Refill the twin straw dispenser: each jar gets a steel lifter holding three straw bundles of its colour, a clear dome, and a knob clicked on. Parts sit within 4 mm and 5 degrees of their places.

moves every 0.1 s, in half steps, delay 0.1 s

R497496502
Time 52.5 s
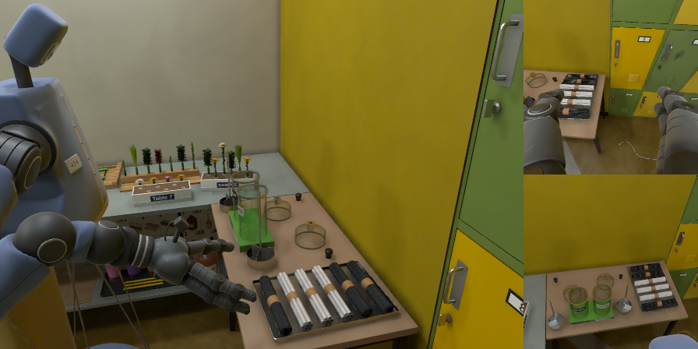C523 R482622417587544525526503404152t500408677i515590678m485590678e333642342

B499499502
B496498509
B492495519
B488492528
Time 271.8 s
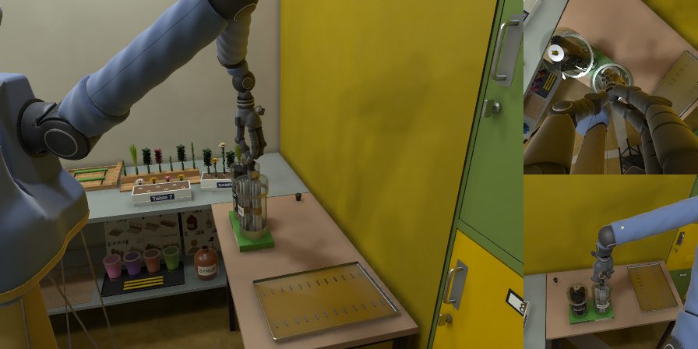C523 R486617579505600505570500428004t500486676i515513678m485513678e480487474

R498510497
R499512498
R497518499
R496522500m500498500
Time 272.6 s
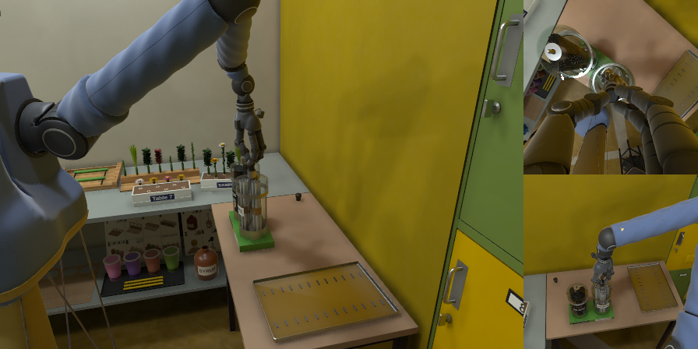C523 R485620578506600505570500428006t500487675i515516679m485515679e482489474

R499526498t500509497i500488496m500489496
R499524498t500515494i500484493m500485494
R499520498t500516494i500482493m500483494
R499514498t500517493i500481492m500482493
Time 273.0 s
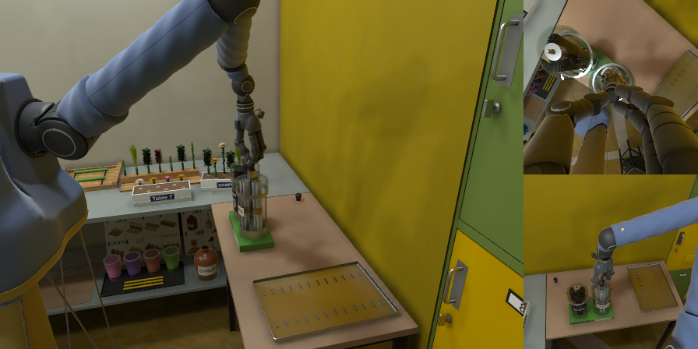C523 R485620578506600505570500428005t500487674i515515679m485515678e482490474

R499508498t500518493
R499502498
R497496499500500500500
R497492499t500515494i500483493m500485494
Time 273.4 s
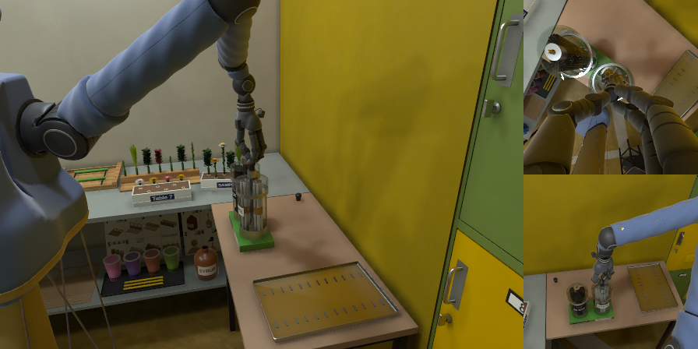C523 R486619578505600505570500428003t500489674i515515679m485514678e481489474

R497492499t500512495i500485494m500488495
R497492499t500508496i500488495m500491496
Rt500491501i500506500m500506500
Rt500481504i500515502m500515502
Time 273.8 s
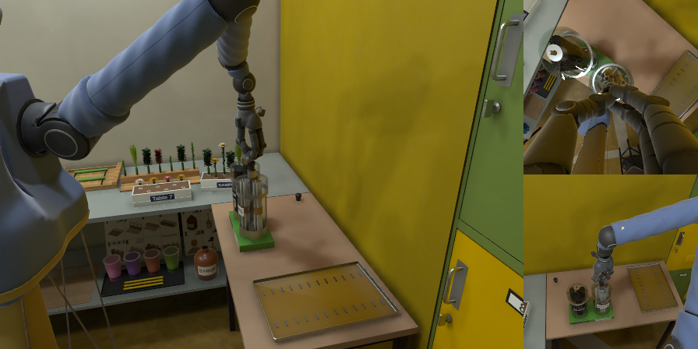C523 R486618579505600505570500428000t500495672i515507675m485507676e481488473

Rt500476505i500520503m500516502
Ri500517502m500516502
Ri500510501
Rt500497500
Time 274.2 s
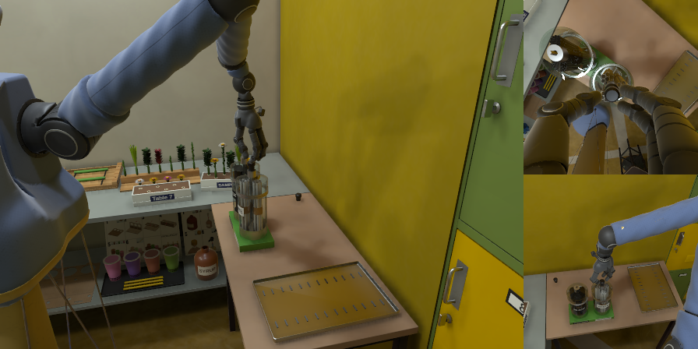C523 R486618579505600505570500428030t500472677i515525678m485524678e481488473

hold
hold
R496498498
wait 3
R496500498503500498500
R496504498506500494500
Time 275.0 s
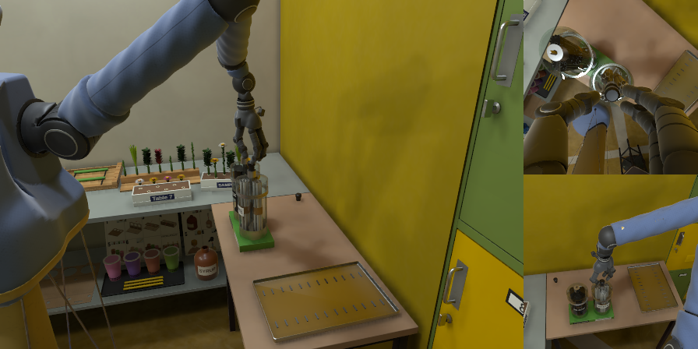C523 R486618578505600505570500428035t500471677i515528678m485528678e481488473

R496508498508500490500
R495512496510500489500
R495514496511500491500
R493512497511500491500
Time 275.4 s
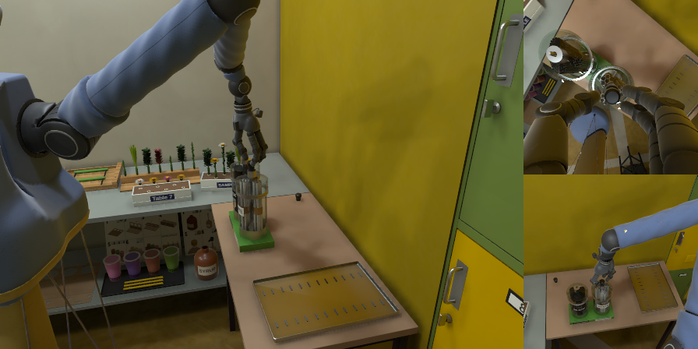C523 R485620578511599510570500428035t500471677i515528678m485528678e481489470

R494508499509500492500
R494506499507500493500
R496502498504500495500
hold
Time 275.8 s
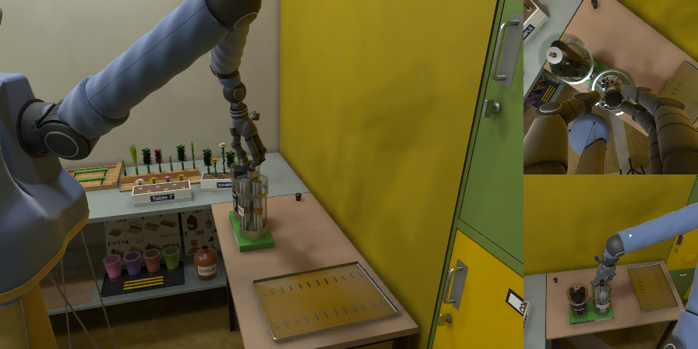C523 R485623579516597517570501428035t500471677i515528678m485528678e481491467

hold
Rt500504500i500496500m500496500
Rt500512500i500488500m500488500
Rt500512500
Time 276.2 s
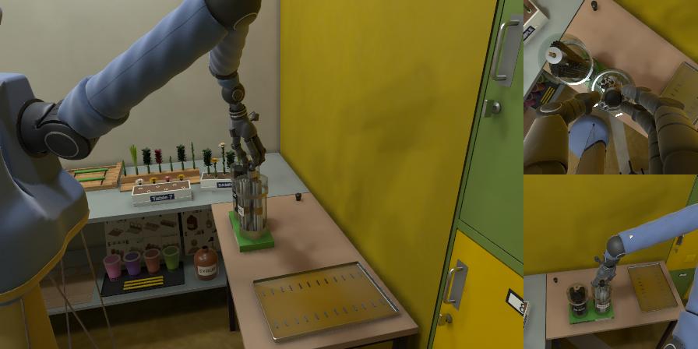C523 R485623578517597517570500428031t500473677i515526678m485526678e481491467

Rt500501500i500500499m500500499
Rt500502497i500499498m500499498
Rt500509495i500494497m500494497
Rt500513494i500490496m500490496
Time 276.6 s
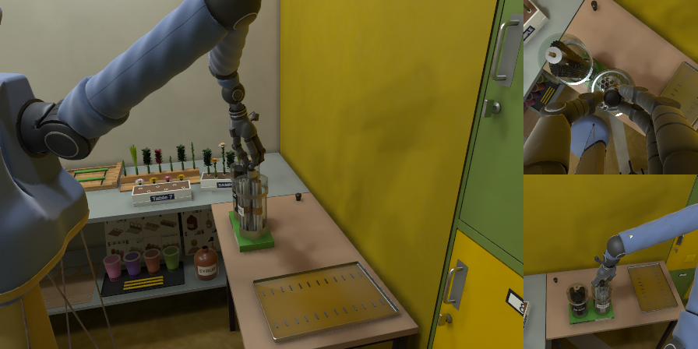C523 R485623578517597517570500428022t500478676i515522677m485522677e481491467

Ri500491497m500491497
R498492497t500513496i500490497m500489497
R498490497t500512496m500490497
R496490498
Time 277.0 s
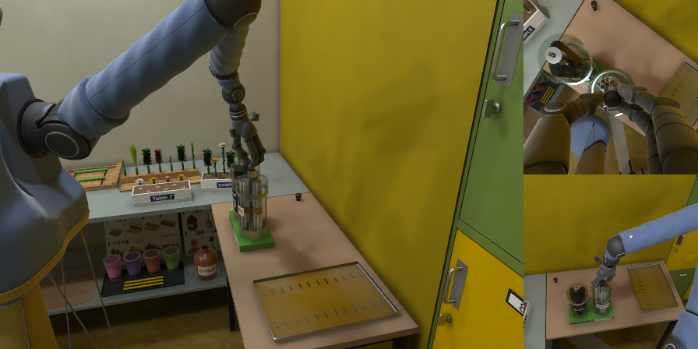C523 R485623578517597517570500428019t500479675i515521677m485521677e481491467

R497490499i500490497
R497490499
hold
R496490498
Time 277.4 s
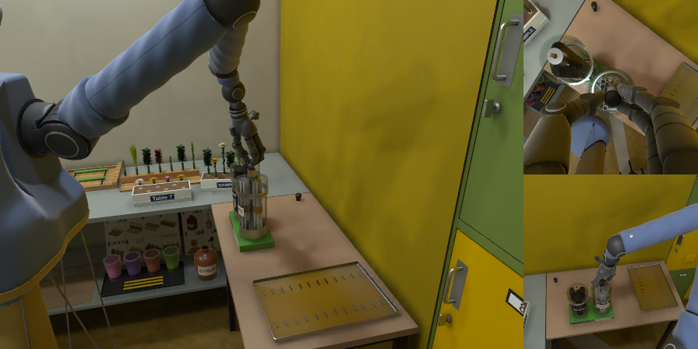C523 R485622578517597517570500428019t500479675i515521677m485521677e481491467

hold
hold
hold
hold
R498498497
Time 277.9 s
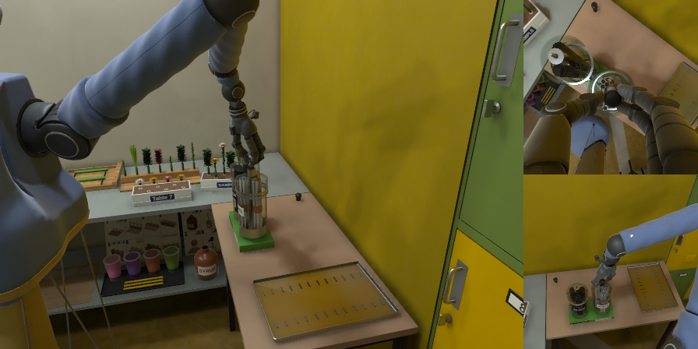C523 R485622578517597517570500428019t500479675i515521677m485521677e480490466

R498502497
R496502498
R497502499
R499502498
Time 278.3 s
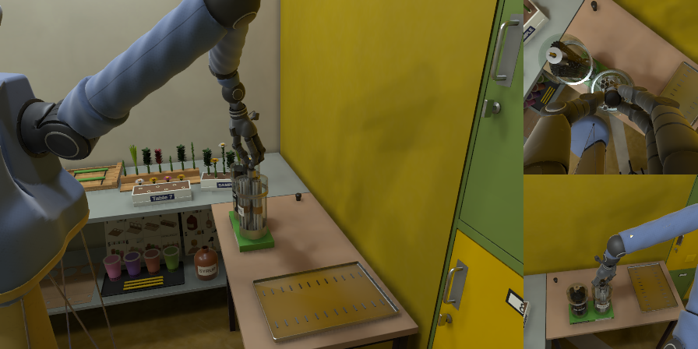C523 R485623578517597517570500428019t500479675i515521677m485521677e481491466

hold
R498498497
R496498498
Rt500509497i500492498m500492498
R497498499t500503499i500497499m500497499
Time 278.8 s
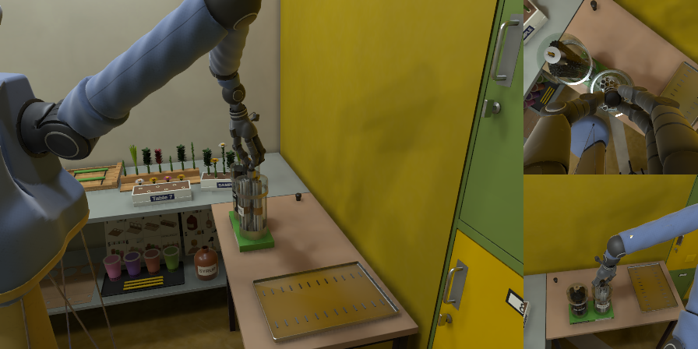C523 R485624578517597517570500428019t500479675i515521677m485521677e481491467

Rt500499500i500501500m500501500
Rt500498500i500502500m500502500
Rt500497500i500503500m500503500
Rt500497500i500504500m500504500
Rt500497500
Ri500502500
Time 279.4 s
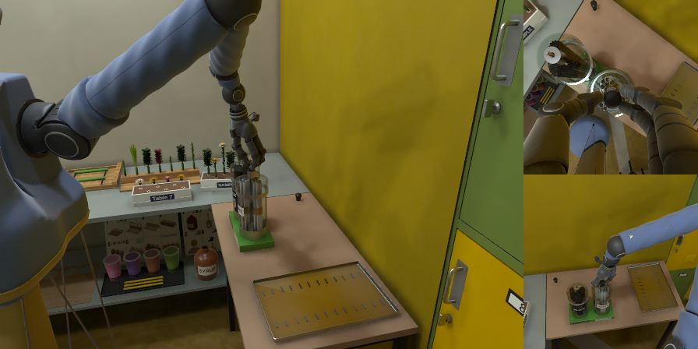C523 R485624578517597517570500428027t500475676i515525678m485525677e481492467

Rt500495500i500504500m500504500
R496490498504500495500t500489500i500510500m500510500
R496482498507500493500t500489501
R495476496509500492500
R495474496510500489500
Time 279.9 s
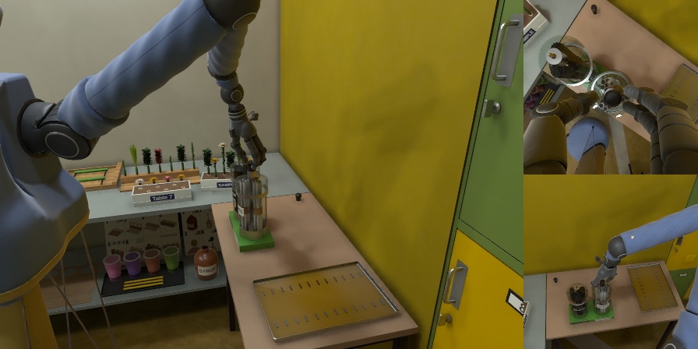C523 R485622578520596519570500428045t500465676i515533678m485533678e480491465

R495476496510500489500
R499478498509500492500m500501501
R499486498
hold
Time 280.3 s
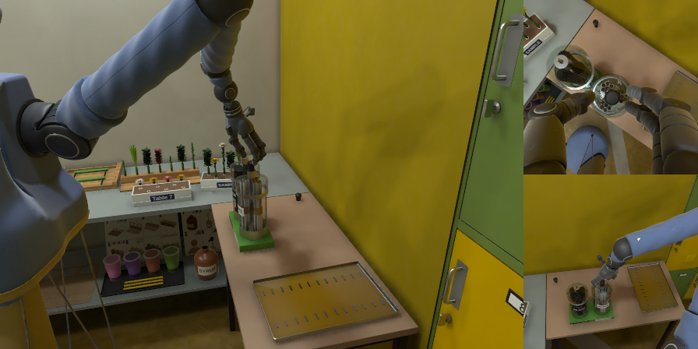C523 R485618578526593526570500428051t500462677i515536678m485536678e477489460

hold
hold
hold
R503486508t500505500i500496501m500494500
R510478520
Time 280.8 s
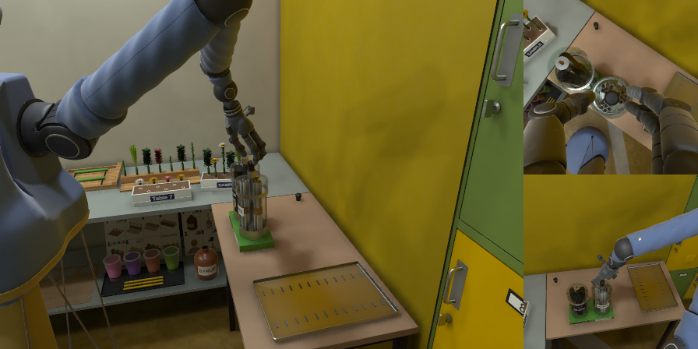C523 R485617578526593526570501428051t500463677i515536678m485537678e477489459

R519480538497498499500t500505500i500495500
R529488555t500503499i500497499m500497499
R541504573498496501500t500501500i500498500m500499500
R550520584498494504500i500499500
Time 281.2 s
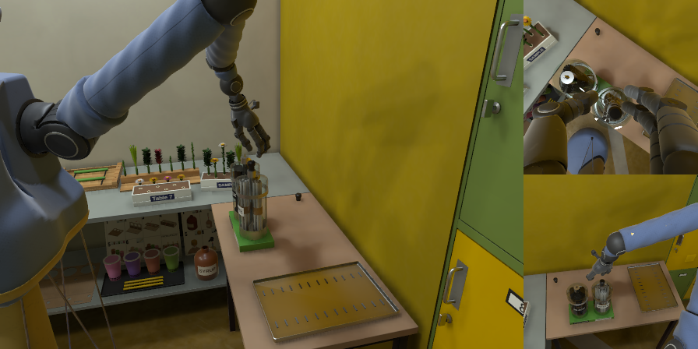C523 R491614587526593525571500429040t500468676i515531678m485531678e480489466

R551538586
R549550587498496501500e547552591
R545556580498496501500e542554587
R541558573500496500500
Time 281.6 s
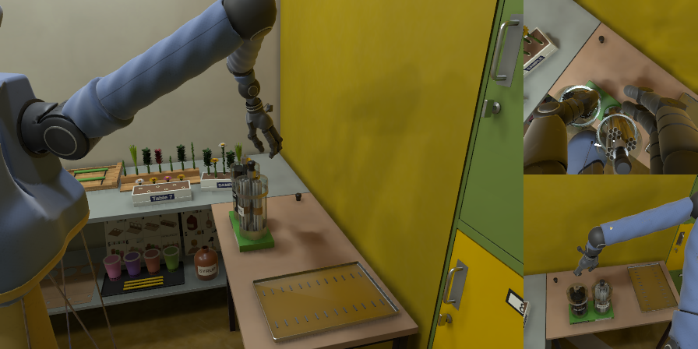C523 R502623606522595524573500432040t500468677i515531678m485531678e489498483

R537556567500496500500
R533550557500496500500
R531546554500496500500e529562555
R527546551500496500500e527562551
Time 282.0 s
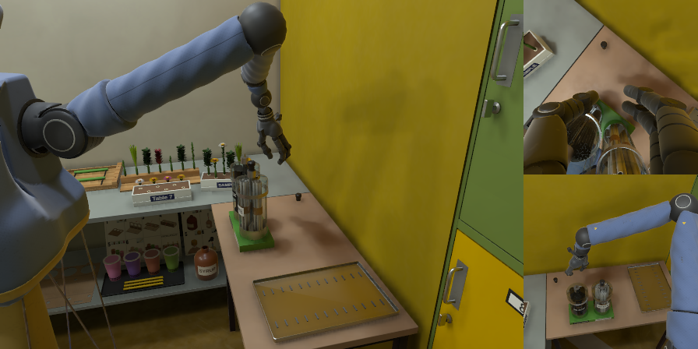C523 R510636620520595522575500434040t500468677i515531678m485531678e496508499

R529546550
R528546549500498500500
R525544548500496500500
R525544548
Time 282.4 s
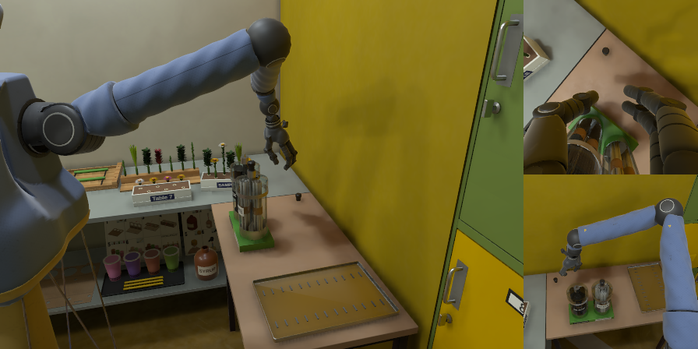C523 R517646631519596522576500435040t500468677i515531678m485531678e499517511

R527544547502496499500e492510571
R527546547500496500500e483498583
R525548548e475492596
R526552550501496502500e470494603
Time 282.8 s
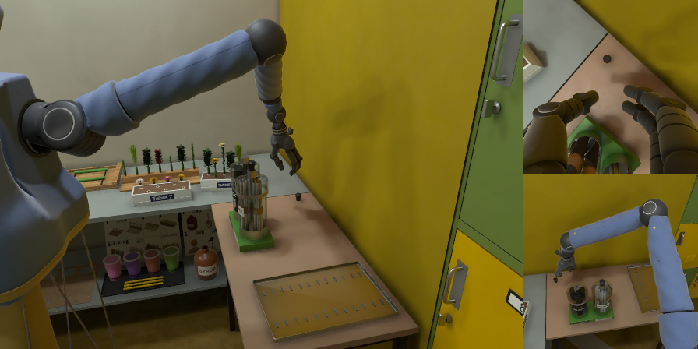C523 R523657641518596521578499437040t500468677i515531678m485531678e497518527

R529556550501496502500e469504606
R530558552501496502500e471520605
R528562553501496502500e473536604
R527564551500496500500e472546602
